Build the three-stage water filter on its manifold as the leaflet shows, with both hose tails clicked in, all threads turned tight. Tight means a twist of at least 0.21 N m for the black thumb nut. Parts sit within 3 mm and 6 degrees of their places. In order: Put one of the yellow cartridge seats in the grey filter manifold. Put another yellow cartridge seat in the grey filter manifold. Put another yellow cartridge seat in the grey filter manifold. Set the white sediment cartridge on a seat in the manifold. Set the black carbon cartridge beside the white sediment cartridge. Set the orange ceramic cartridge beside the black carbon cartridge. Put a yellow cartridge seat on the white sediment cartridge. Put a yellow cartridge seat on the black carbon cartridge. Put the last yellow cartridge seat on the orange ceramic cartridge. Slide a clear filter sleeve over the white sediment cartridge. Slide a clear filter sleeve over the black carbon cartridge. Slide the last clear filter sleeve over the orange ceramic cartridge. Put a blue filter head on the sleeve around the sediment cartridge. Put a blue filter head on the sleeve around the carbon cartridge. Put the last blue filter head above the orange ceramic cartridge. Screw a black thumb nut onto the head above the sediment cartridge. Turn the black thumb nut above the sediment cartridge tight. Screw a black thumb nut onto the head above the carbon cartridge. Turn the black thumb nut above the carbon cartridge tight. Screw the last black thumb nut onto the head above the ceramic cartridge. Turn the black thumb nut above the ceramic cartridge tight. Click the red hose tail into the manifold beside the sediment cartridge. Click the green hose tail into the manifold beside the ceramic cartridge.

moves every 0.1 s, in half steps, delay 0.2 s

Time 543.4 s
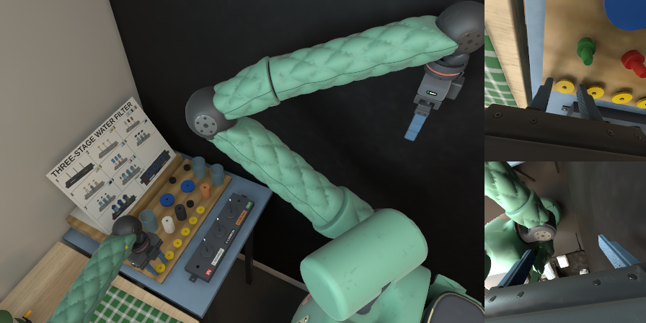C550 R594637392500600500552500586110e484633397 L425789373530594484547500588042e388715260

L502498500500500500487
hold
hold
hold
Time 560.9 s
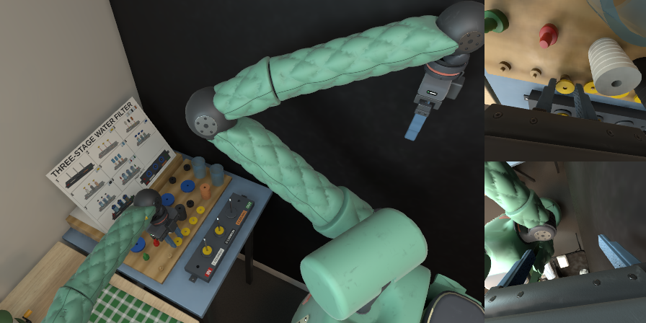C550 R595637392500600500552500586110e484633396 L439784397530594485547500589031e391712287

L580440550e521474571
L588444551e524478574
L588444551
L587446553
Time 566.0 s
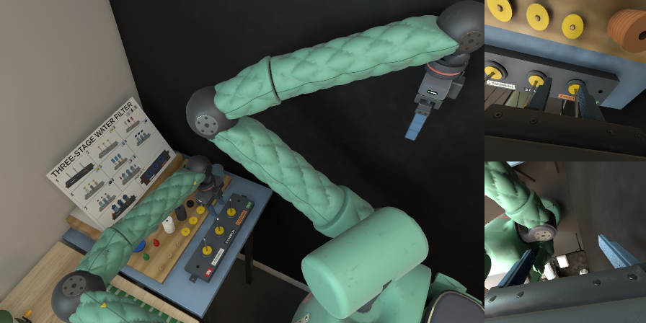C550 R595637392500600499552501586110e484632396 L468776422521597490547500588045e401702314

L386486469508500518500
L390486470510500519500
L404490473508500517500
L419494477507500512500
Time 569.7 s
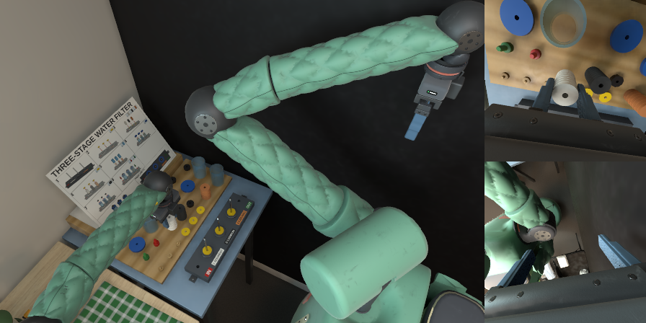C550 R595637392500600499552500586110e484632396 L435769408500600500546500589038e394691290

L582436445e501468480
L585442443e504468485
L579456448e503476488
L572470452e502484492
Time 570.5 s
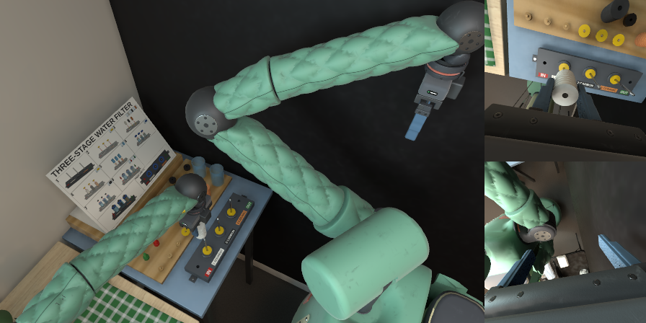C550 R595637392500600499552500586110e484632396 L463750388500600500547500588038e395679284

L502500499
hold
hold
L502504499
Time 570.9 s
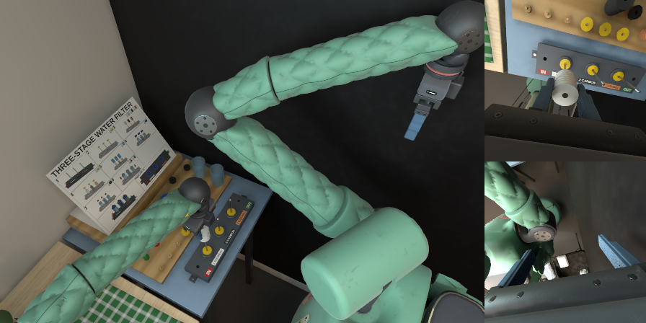C550 R595637392500600499552500586110e484632396 L464752387500600500547500589038e395680284

L502510499
L502514500
L500516500
L502528499
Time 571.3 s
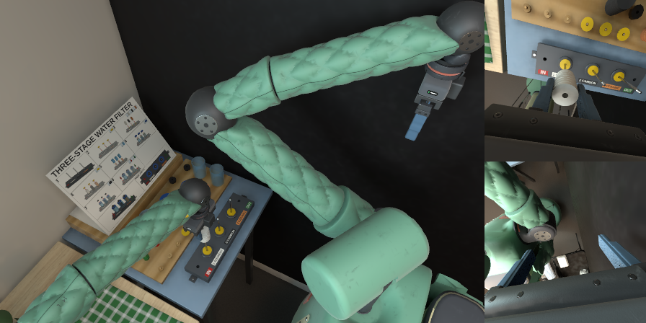C550 R595637392500600500552500586110e484632396 L465754387500600500547500588038e395681285

L503542497
L502562499e493540511
L502572500e495540513
L502570499e497540514
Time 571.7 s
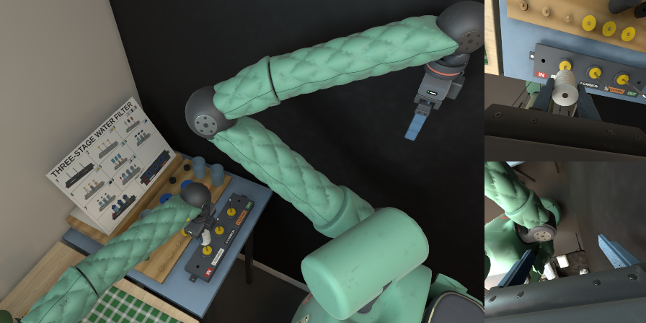C550 R595637392500600499552500586110e484632396 L464761387500600500547500589038e394686286

L502556499e496540509
L502536499
L502520499
L502508499
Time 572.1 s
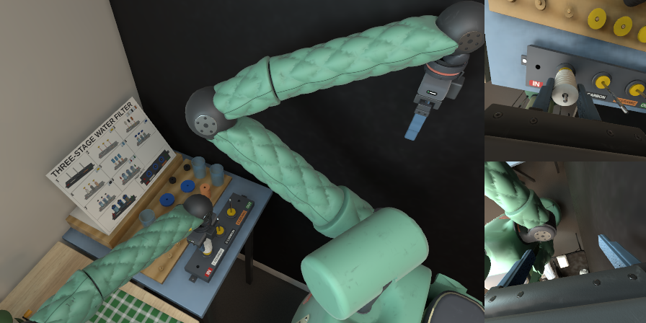C550 R595637392500600499552500586110e484632396 L464775387500600500547500589038e393692288

hold
hold
hold
L502498499500500500515
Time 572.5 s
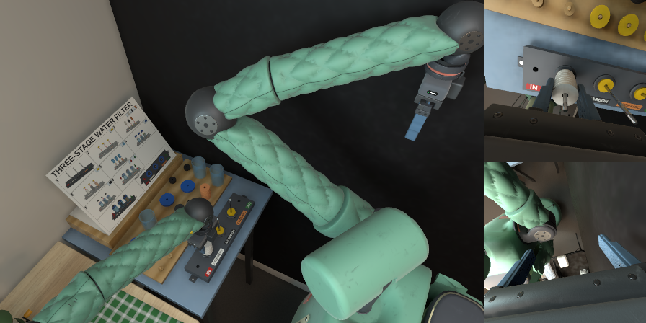C550 R595637392500600499552500586110e484632396 L465777387500600500547500588038e393693288

hold
hold
hold
L500488500
L500470500
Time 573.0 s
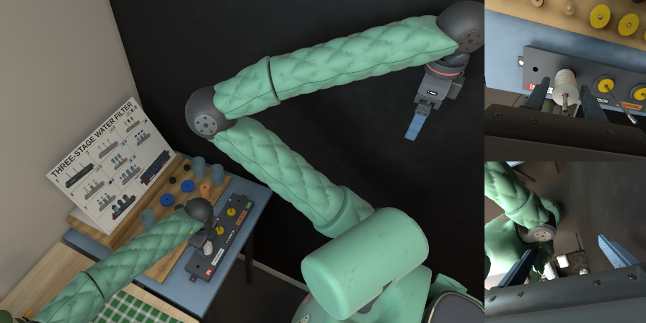C550 R595637392500600499552500586110e484632396 L465777387500600500547500588053e393693288

L502448499
L502428499
L496420509
L480424528e508466502
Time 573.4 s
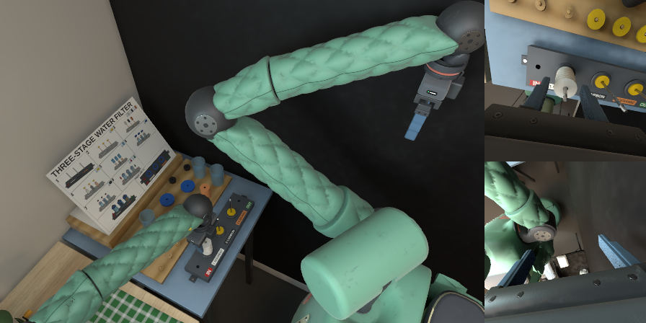C550 R595637392500600499552500586110e484632396 L465768387500600500547500588053e393689287

L464450553
L450482576
L441512586
L438524589e509528554
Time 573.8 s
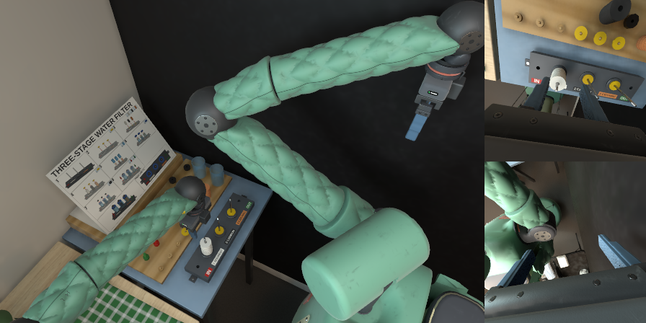C550 R595637392500600500552500586110e483633396 L458758397501600500547500588053e395684290

L439530585
L442532582501500502500
L451536572
L460536560
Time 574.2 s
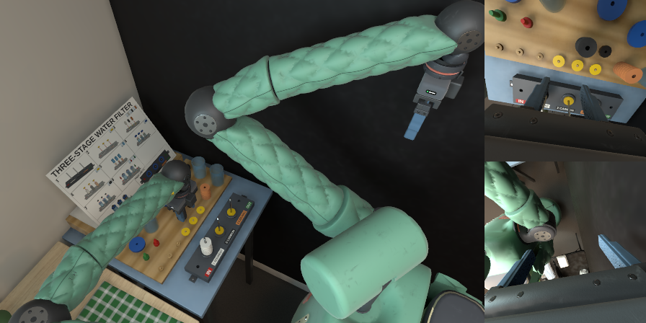C550 R595637392500600499552501586110e484632396 L445764415501600500547500589053e397689300

L471534540
L482526522
L492518508
L498508501
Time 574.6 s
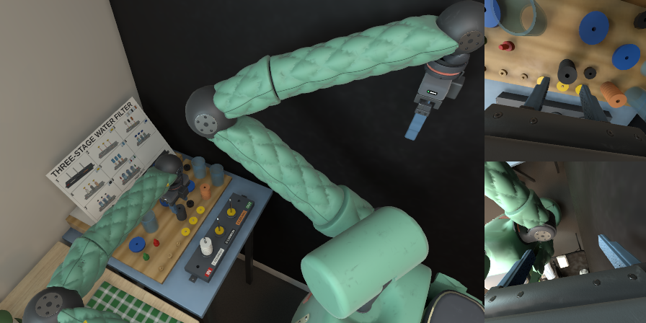C550 R595637392500600499552501586110e484632396 L438771425500600500547500588053e398695307

hold
hold
hold
L500512498
L499530498
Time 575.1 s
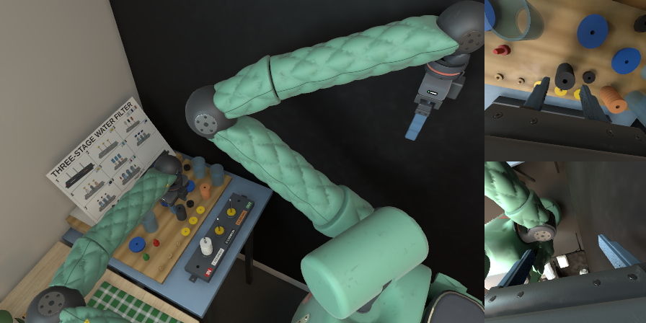C550 R595637392500600499552501586110e484632396 L438772425500600500547500588053e398695307

L499542498
L500540498e501524511
L502530499e503520513
L502518499
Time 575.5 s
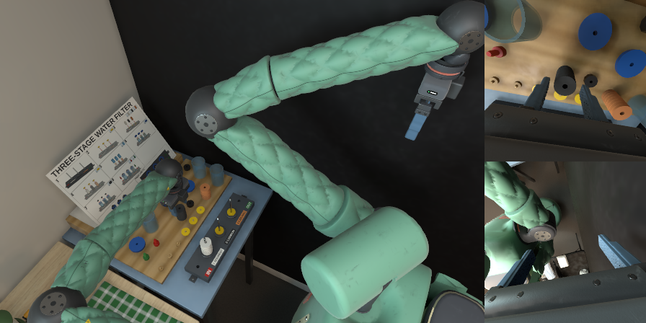C550 R595637392500600499552501586110e484632396 L437779425500600500547500588053e398699308

hold
hold
L500496498
L500498498
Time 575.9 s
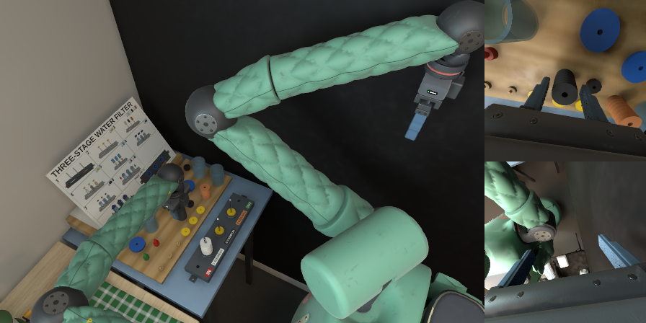C550 R595637392500600499552501586110e484632396 L438783425500600500547500589053e398700308

hold
hold
L500496498500500500482
hold
hold
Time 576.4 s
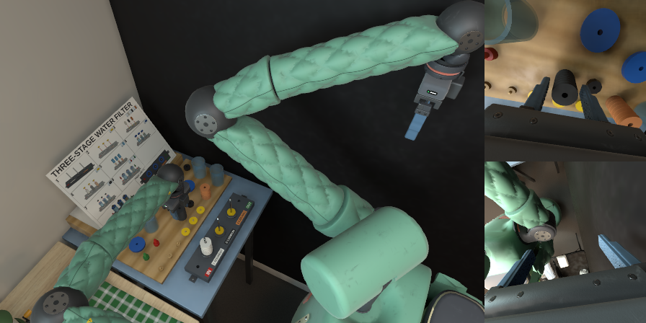C550 R595637392500600499552501586110e484632396 L438783425500600500547500589053e398700308

hold
L503488497
L505472495
L515452491
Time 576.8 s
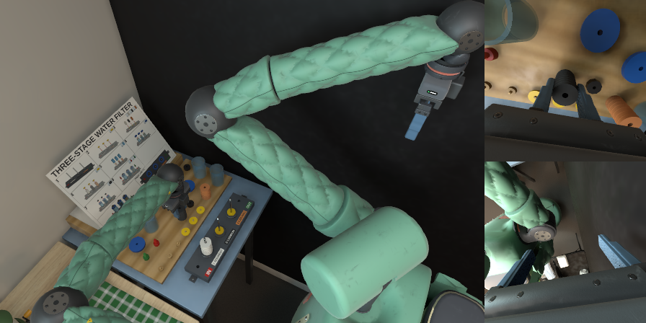C550 R595637392500600499552501586110e484632396 L437783425500600500547500588037e398700308

L529436485500500500497
L548426475
L564420467
L574424461
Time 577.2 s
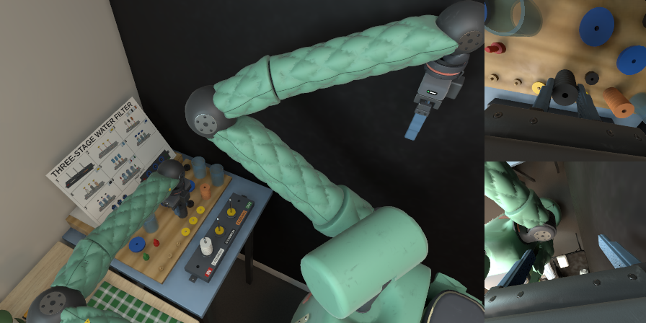C550 R595637392500600499552501586110e484632396 L441773423500600500547500589037e399694307

L581426459e507456496
L581436459
L586440456
L581454459
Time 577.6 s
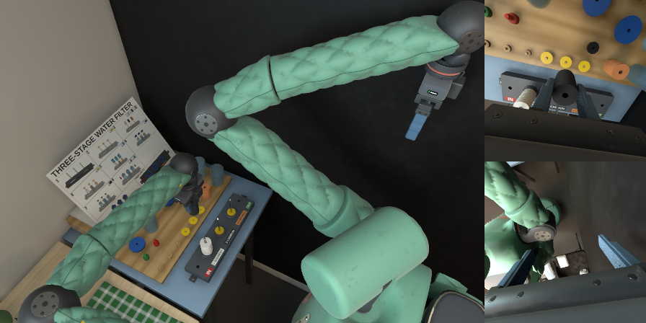C550 R595637392500600499552501586110e484632396 L456758416500600500547500589037e400684305

L572468463
L553488472
L531506483
L517510492e500508506
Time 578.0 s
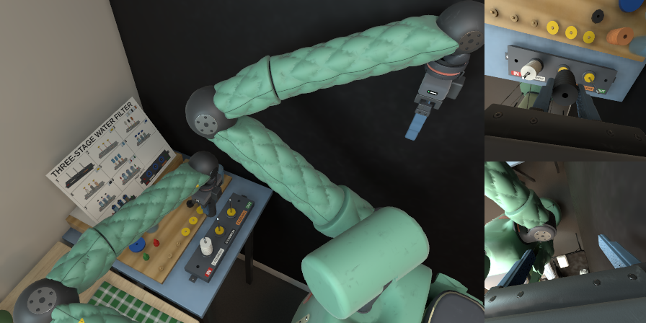C550 R595637392500600499552501586110e484632396 L472750408500600500547500588037e401679306

L505506495e500504502
hold
hold
hold
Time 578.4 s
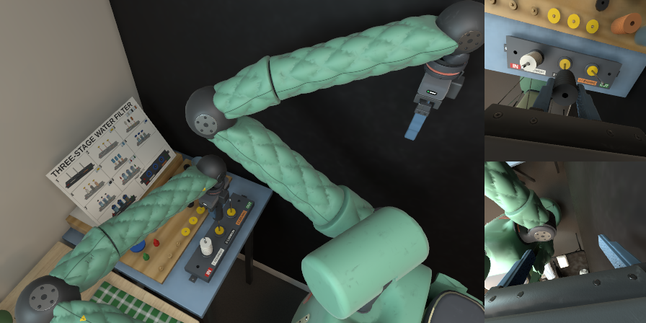C550 R595637392500600499552501586110e483632396 L475752407500600500547500589037e402679307

hold
hold
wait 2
L501502496
L501510496
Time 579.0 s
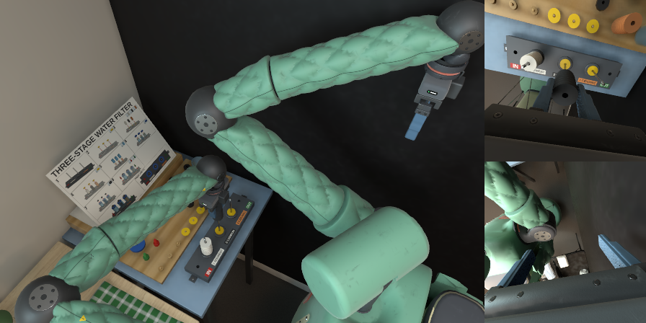C550 R595637392500600499552501586110e484632396 L475752407500600500547500589037e402679307

L500514498
L500518498
L500528498
L503542497
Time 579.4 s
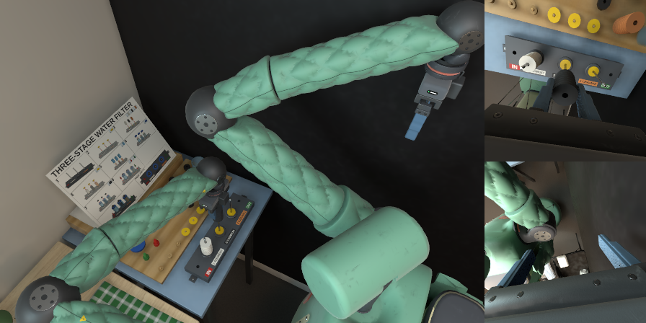C550 R595637392500600499552501586110e484632396 L475754407500600500547500589037e401681307

L503560497
L500572498
L500570498
L500556498e496536507
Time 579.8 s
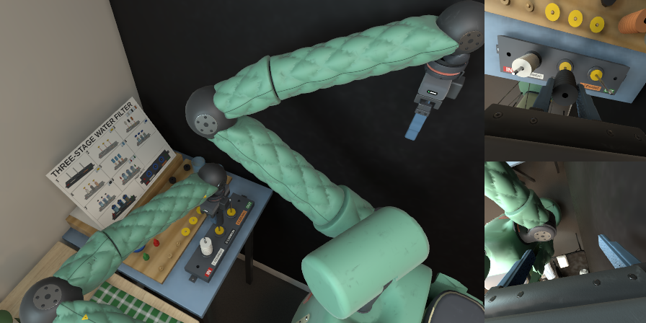C550 R595637392500600499552501586110e484632396 L475765407500600500546500589037e400688309

L501538496e499524506
L501522496
hold
hold
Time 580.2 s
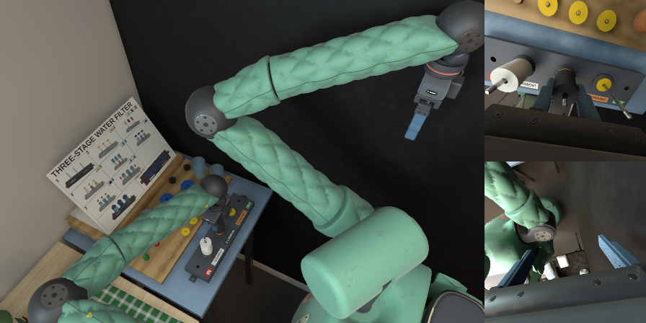C550 R595637392500600499552501586110e484632396 L474776407500600500547500589037e400692310

hold
L500498498500500500515
hold
hold
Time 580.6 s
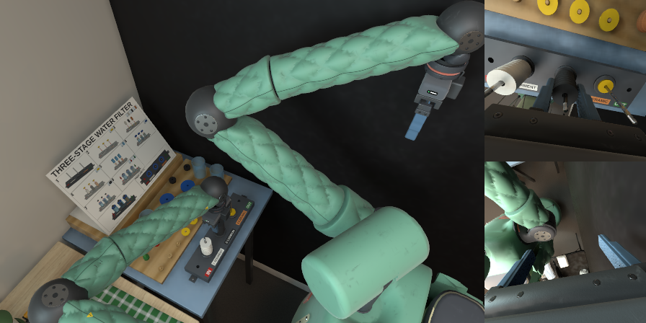C550 R595637392500600499552501586110e484632396 L474777407500600500547500588037e400693310

hold
L500494498
L500480498
L500462498
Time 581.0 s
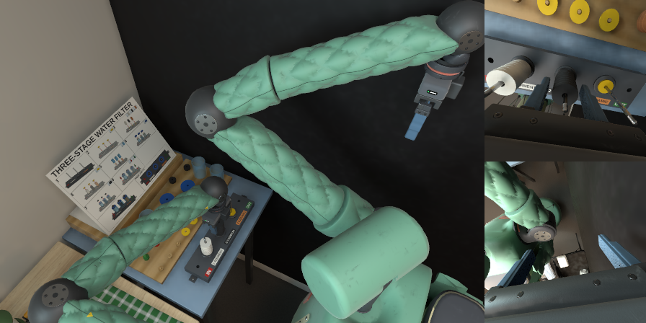C550 R595637392500600499552501586110e484632396 L474777407500600500547500588052e400693310

L500438498
L500424500
L496420517
L488434540e513476516
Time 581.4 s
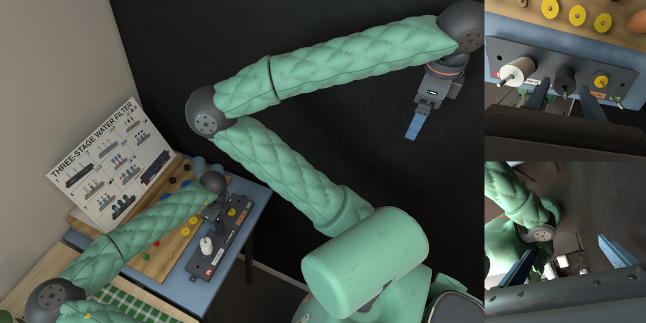C550 R595637392500600499552501586110e484632396 L474766407500600500547500589052e401687308

L476462570e518492536
L467496589
L464518598
L465526596
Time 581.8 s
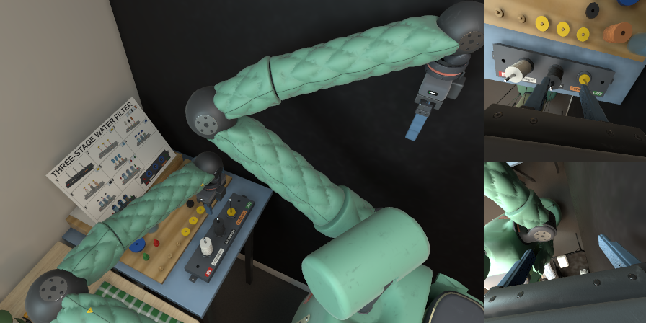C550 R595637392500600500552500586110e483632396 L470758420500600500547500588052e404684315

L468532593
L469536587
L473536574
L479536557
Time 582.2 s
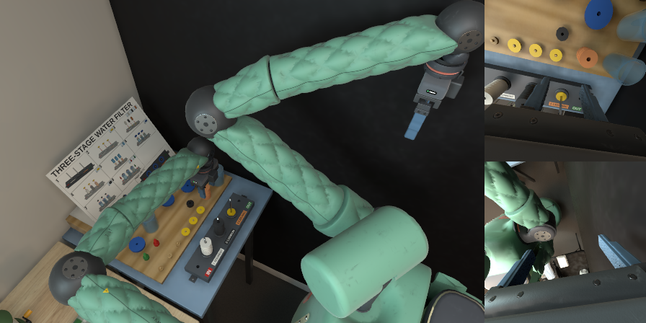C550 R595637392500600499552501586110e484632396 L463764439500600499547501588052e409691327

L487530534
L494524517
L497510505
hold
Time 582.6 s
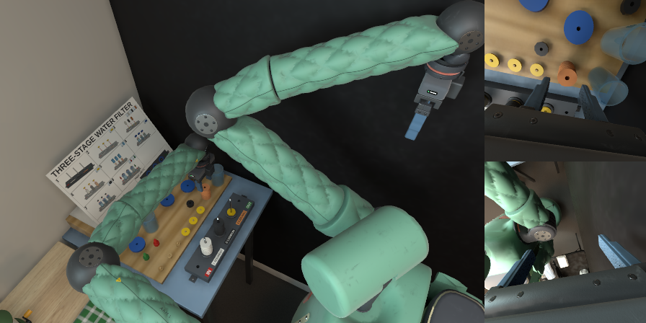C550 R595637392500600499552501586110e484632396 L460771448500600499547500588052e412696333

hold
hold
L500514498
L500532498e502518507
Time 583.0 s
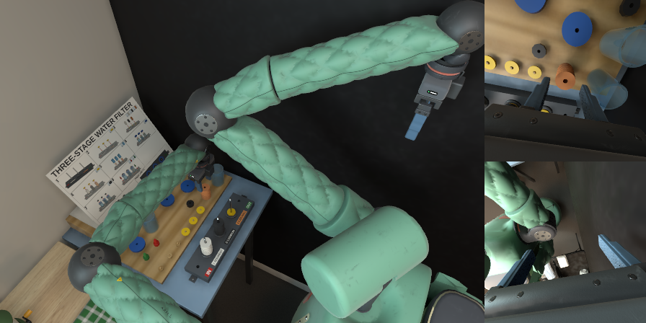C550 R595637392500600499552501586110e484632396 L460772448500600500547500588052e412696333

L501542496e502528509
L500538498502500500500e500528506
L501532496
L501520496
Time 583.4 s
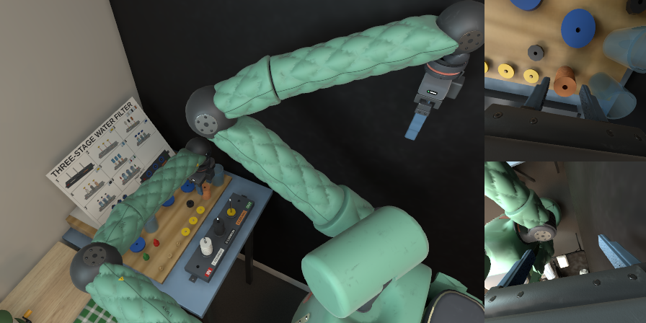C550 R595637392500600499552501586110e484632396 L459779449500600500547500589052e412699334

hold
L500500498
hold
hold
